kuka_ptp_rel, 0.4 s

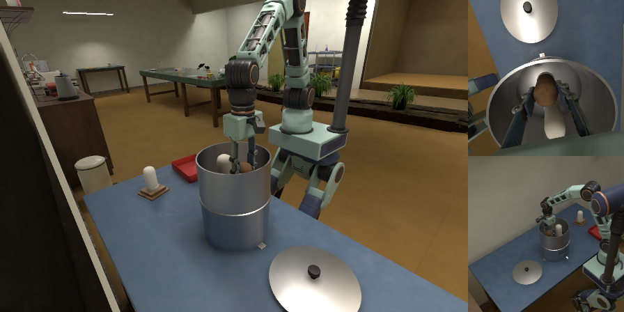R joints -16 21 3 105 -2 54 106, 471 146 243, 0 -1 -100, 100 7 0, 48. Torso joints 305. Base. Camera 867 609 593, -55 -71 -43, -78 63 -4

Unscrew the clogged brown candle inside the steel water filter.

PTP_REL {A1 7.65, A2 0.25, A3 9.22, A4 0.20, A5 -3.98, A6 -0.14, A7 -48.61}
GRIP(38.6)
